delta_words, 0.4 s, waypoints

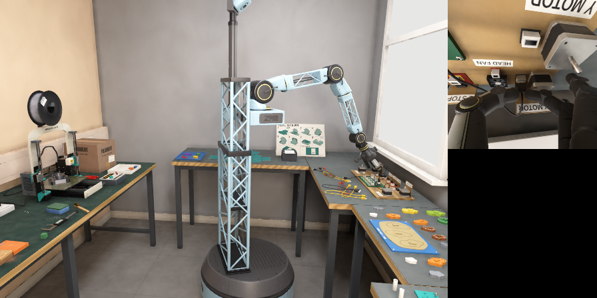R 1060 584 2037, 60 80 6, 4 -11 99, 9, tips 0 -18 158, 30 94 176, 0 15 161, -30 94 176. Base. Camera 635, 0 21 98, 100 0 0

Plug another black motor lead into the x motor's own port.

R down 8 tipaway 3 tipleft 4 close 9t500518488i500500500m500470479r500500500 B500500500
